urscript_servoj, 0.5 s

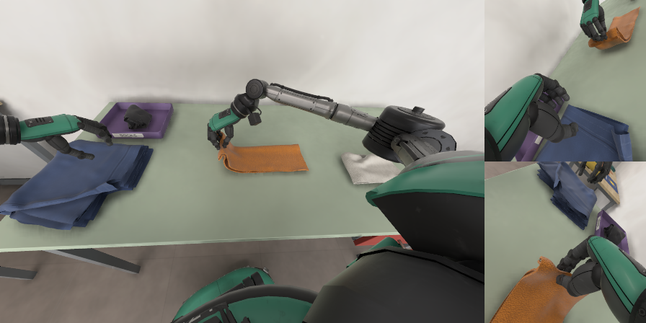R joints 72 57 -70 96 100 -58 -38, 522 -166 896, 1 3 -100, 36 93 3, 5, tips 15 35 124, 22 54 126, 6 55 126, -13 50 123, -28 49 109. L joints 70 52 -61 81 115 -57 -55, 589 173 948, 11 -29 -95, -37 88 -31, 42, tips 15 -18 124, 21 -75 125, 4 -76 125, -13 -75 122, -28 -78 109. Torso joints 244. Base. Head -26 43. Camera 128 -36 1292, 57 -32 -76, -43 -90 5
servoj([1.2629, 0.9864, -1.2251, 1.6751, 1.7369, -1.0121, -0.6690]) # right
rq_move(243) # right
set_thumb([0.015, 0.035, 0.124]) # right
set_index([0.022, 0.054, 0.126]) # right
set_middle([0.006, 0.055, 0.126]) # right
set_ring([-0.013, 0.050, 0.123]) # right
set_little([-0.028, 0.049, 0.109]) # right
servoj([1.2269, 0.9013, -1.0581, 1.4069, 2.0062, -0.9989, -0.9514]) # left
rq_move(143) # left
set_thumb([0.015, -0.018, 0.124]) # left
set_index([0.021, -0.075, 0.125]) # left
set_middle([0.004, -0.076, 0.125]) # left
set_ring([-0.013, -0.075, 0.122]) # left
set_little([-0.028, -0.078, 0.109]) # left
set_torso([0.244])
set_base([0.000, 0.000, 0.0000])
set_head([-0.4514, 0.7504])

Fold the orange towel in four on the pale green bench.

servoj([1.2625, 1.0125, -1.2075, 1.6832, 1.7697, -1.0288, -0.6860]) # right
rq_move(254) # right
set_thumb([0.021, 0.080, 0.099]) # right
set_index([0.018, 0.026, 0.112]) # right
set_middle([0.005, 0.040, 0.119]) # right
set_ring([-0.013, 0.047, 0.122]) # right
servoj([1.2269, 0.9017, -1.0584, 1.4083, 2.0055, -0.9982, -0.9504]) # left
set_index([0.021, -0.075, 0.126]) # left
set_middle([0.004, -0.075, 0.125]) # left
set_ring([-0.012, -0.075, 0.122]) # left
